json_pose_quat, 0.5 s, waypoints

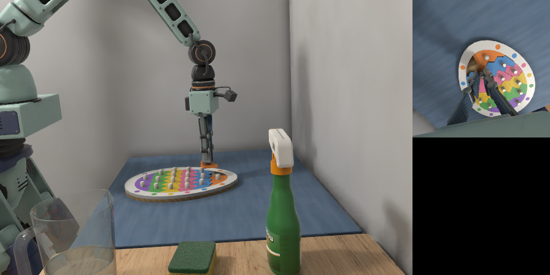R 536 33 80, -1 -1 -100, -26 -97 1, 11. Base. Camera 542 -1088 373, -1 98 -21, 100 -1 -6
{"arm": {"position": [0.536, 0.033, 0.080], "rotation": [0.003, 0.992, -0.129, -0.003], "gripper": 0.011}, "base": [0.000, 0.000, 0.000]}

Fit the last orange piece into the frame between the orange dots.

{"arm": {"position": [0.558, 0.053, 0.070], "rotation": [-0.001, 0.992, -0.127, -0.001], "gripper": 0.000}}
